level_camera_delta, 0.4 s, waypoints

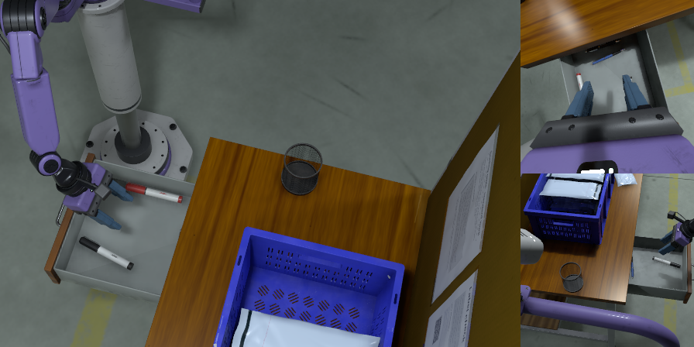R -230 1515 592, 54 83 -14, -33 5 -94, 54. Camera 2430, 4 91 41, 100 -4 0

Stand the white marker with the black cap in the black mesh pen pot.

R488619443500518516486
